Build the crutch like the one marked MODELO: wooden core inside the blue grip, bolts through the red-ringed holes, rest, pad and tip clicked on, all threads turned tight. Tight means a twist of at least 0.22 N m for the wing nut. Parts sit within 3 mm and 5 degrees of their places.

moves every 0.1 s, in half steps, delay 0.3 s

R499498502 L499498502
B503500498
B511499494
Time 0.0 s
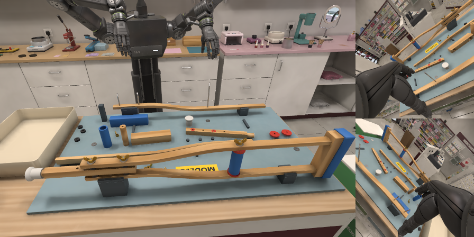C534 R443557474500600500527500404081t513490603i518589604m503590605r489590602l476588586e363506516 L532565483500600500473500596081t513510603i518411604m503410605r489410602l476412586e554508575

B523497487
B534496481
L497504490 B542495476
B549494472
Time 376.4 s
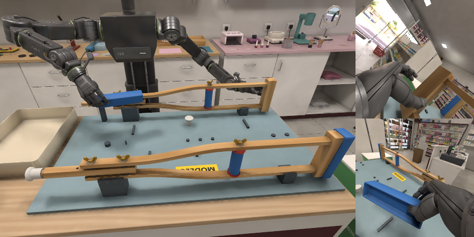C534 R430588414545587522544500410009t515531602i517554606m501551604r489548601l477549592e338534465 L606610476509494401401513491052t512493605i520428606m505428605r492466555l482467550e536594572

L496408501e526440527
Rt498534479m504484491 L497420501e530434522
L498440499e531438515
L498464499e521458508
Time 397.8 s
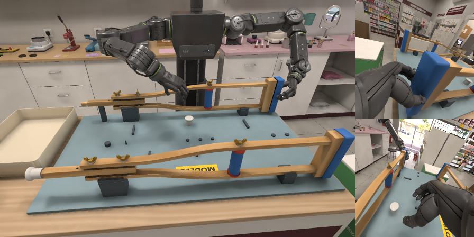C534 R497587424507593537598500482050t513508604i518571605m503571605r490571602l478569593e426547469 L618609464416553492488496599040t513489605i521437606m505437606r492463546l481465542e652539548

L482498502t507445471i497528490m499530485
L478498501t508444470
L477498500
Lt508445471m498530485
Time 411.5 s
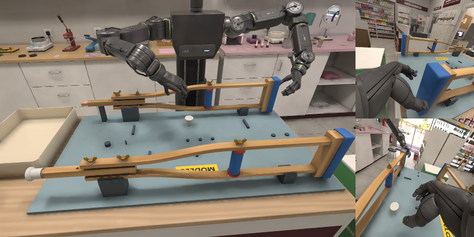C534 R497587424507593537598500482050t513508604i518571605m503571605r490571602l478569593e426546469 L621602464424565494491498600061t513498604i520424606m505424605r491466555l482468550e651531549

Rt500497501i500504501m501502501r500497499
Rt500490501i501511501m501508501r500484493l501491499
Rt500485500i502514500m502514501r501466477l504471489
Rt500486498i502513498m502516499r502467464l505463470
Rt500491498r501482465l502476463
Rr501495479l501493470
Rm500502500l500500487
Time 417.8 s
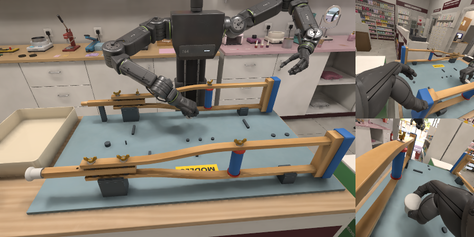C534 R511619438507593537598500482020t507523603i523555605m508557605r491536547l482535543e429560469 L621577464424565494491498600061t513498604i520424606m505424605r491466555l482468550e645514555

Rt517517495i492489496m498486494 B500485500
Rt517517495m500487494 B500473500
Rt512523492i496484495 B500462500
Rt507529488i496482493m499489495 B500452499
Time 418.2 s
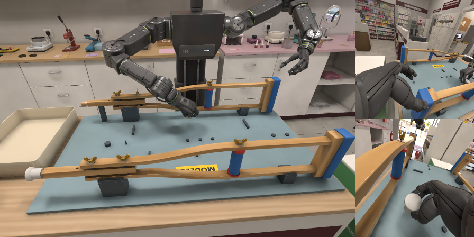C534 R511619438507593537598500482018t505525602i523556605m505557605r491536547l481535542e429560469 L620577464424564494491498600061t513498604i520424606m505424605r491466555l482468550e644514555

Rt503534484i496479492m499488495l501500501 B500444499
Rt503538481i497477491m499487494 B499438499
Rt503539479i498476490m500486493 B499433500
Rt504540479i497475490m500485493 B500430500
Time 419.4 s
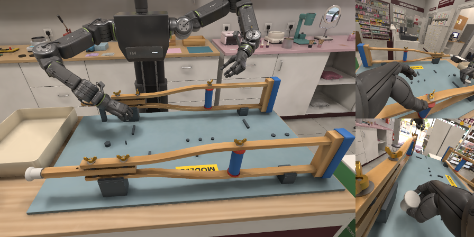C534 R438619432507593537598500482013t513526603i522558606m505545600r491536546l482535543e359560464 L547577458424565495492498600061t513498604i520424606m505424605r491466555l482468550e576514549

Rt504518494 B500484500
Rt504517494i496480493m501502501
Rt504511497i496485495m500498499
Rm500497499
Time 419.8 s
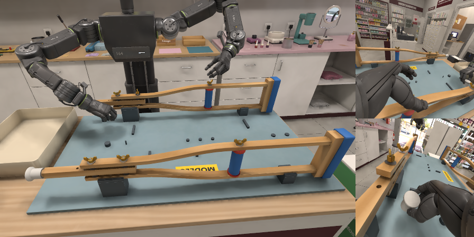C534 R423619432508593537598499481016t513526603i521559606m505550603r491536546l482535543e343560463 L532577457424565495492498600061t513498604i520424606m505424605r491466555l482468550e559514547

Rt504518494i498483494m500495498
Rt503527489i499479493m500493497
Rt504533484i498477491m499491496
Rt504533484i497476491m499493497
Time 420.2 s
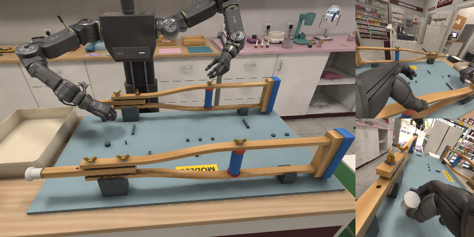C534 R423619432507593537598500481018t514523604i519558605m505550603r491536546l482535543e341560463 L533577457424565495492498600061t513498604i520424606m505424605r491466555l482468550e558514547

Ri497473489m500494497
Rt503528487i499475490m500494497
Rt497484507i503505503m501511506r500498507l501498505
Ri504505503m501511506
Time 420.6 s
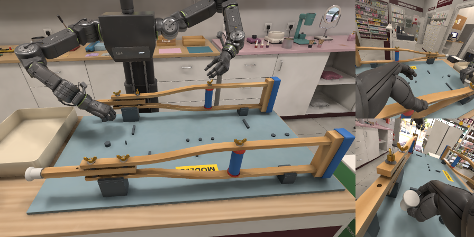C534 R423619432507593537598500481000t515540599i517547602m504543600r491536546l482535543e341560463 L532577457424565495492498600061t513498604i520424606m505424605r491466555l482468550e558514547

hold
Ri502502501
Ri501501500r500500502l500500501
Rl500500501
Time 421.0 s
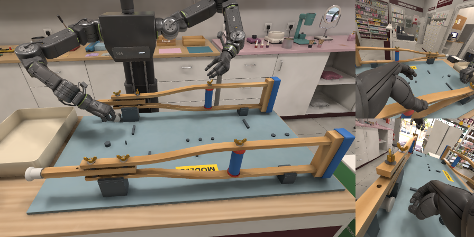C534 R423619432507593537598500481008t513530604i518551605m505551605r492534552l482533547e341560463 L533577457424565495492498600061t513498604i520424606m505424605r491466555l482468550e558514547

Rl500500501
Rr500500501l500500501
hold
Rl500500501
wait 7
R495492502506506502500
R490484503511512506500
R484472503520520509500
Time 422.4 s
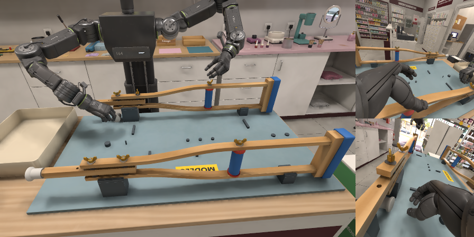C534 R423619432507593537598500481014t512526605i520553605m505552605r492534555l482533550e341560463 L533577457424565495492498600061t513498604i520424606m505424605r491466555l482468550e558514547

R480464503525526513500
R475458504529530515500
R475454506531532515500
R475454506532532516500
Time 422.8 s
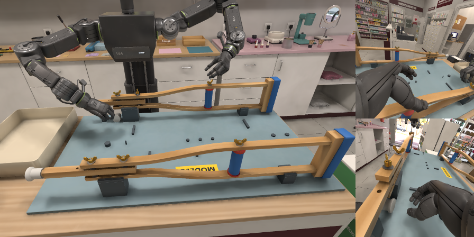C534 R421616432507590543596505474014t512526605i520553605m505552605r492534555l482533550e340559463 L533577457424565495492498600061t513498604i520424606m505424605r491466555l482468550e558514547

R475454506534532517500
R473456505534534517500
R473458505532534516500
R473462505532534516500e490468505
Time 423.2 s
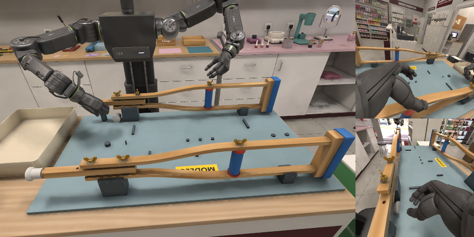C534 R418608433509581557589520459014t512526605i520553605m505552605r492534555l482533550e338554464 L533577457424565495492498600061t513498604i520424606m505424605r491466555l482468550e558514547

R473470505532532516500e492476505
R473480505532532516500e492482505
R472490507534532517500e491492507
R472498507532534516500e492492505
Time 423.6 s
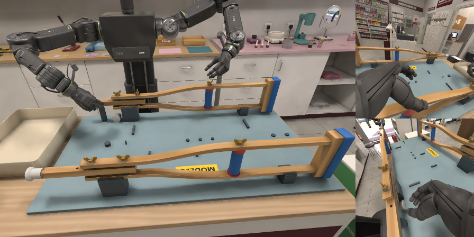C534 R413601434514570570577537448014t512526605i520553605m505552605r492534555l482533550e336549465 L533577457424565495492498600061t513498604i520424606m505424605r491466555l482468550e558514547

R472500507532534516500
R472502507532534516500
R472502507532532516500
R472502507534532517500
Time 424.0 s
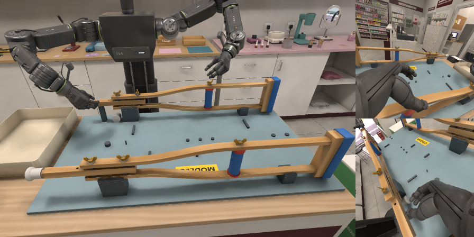C534 R409599435523557579562554443014t512526605i520553605m505552605r492534555l482533550e334547467 L533577457424565495492498600061t513498604i520424606m505424605r491466555l482468550e558514547

R472502507532532516500
R471502509532534516500
R471502509532534516500
R471502509532534516500
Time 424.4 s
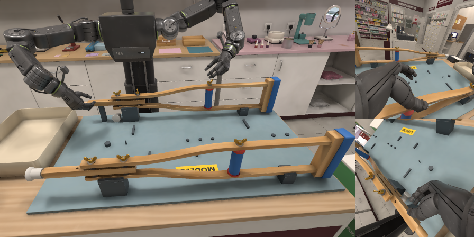C534 R405599436534543583544571445014t512526605i520553605m505552605r492534555l482533550e332546468 L533577457424565495492498600061t513498604i520424606m505424605r491466555l482468550e557514547

R471502509532532516500
R473502509532532516500
R473502509534532517500e490492509
R473502509534534517500
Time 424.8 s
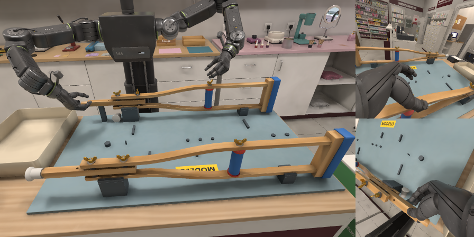C534 R401599437548531582527584453014t512526605i520553605m505552605r492534555l482533550e330546471 L532577457424565495492498600061t513498604i520424606m505424605r491466555l482468550e557514547

R471500509532534518500
R471502511532532518500
R471500511532532516500
R472500511532532516500
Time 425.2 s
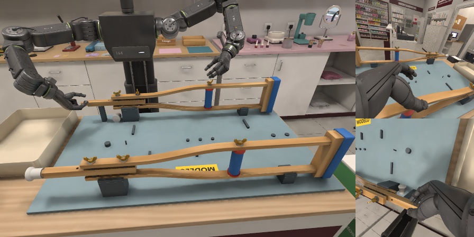C534 R397599438561520577510594468014t512526605i520553605m505552605r492534555l482533550e328545473 L532577457424565495492498600061t513498604i520424606m505424605r491466555l482468550e558514547

R472500511532534516500
R472500511532534516500
R472502511532532516500
R472500511532532516500
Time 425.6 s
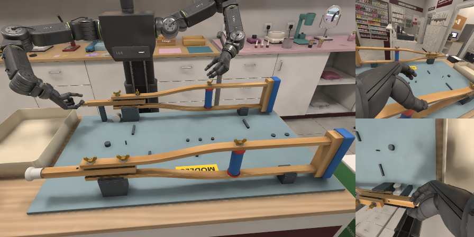C534 R393599439574513566496599486014t512526605i520553605m505552605r492534555l482533550e325544476 L532577457424565495492498600061t513498604i520424606m505424605r491466555l482468550e558514547

R474500512534532517500
R474498512534534517500
R474498512532532516500e487492519 Le499500497
R474498512532532516500e486492520
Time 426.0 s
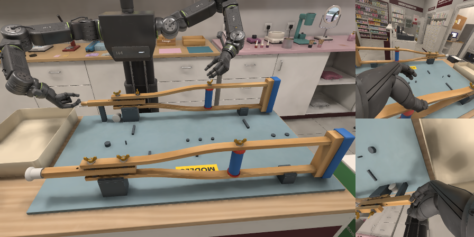C534 R388599441585508553486599507014t512526605i520553605m505552605r492534555l482533550e322544479 L532577457424565495492498600061t513498604i520424606m505424605r491466555l482468550e558514547

R472500513532532516500e489492517
R474504512532534516500
R474506512532534516500
R474510512532532516500
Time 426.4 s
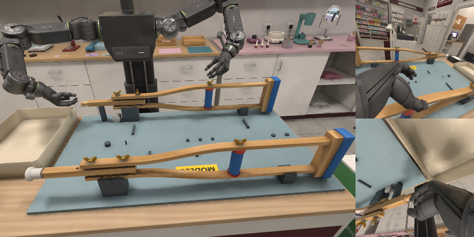C534 R384599442593508537480593530014t512526605i520553605m505552605r492534555l482533550e320543483 L532577457424565495492498600061t513498604i520424606m505424605r491466555l482468550e558514547

R474514512534532517500
R474520512534532517500
R476520513532534516500
R476522513532534516500
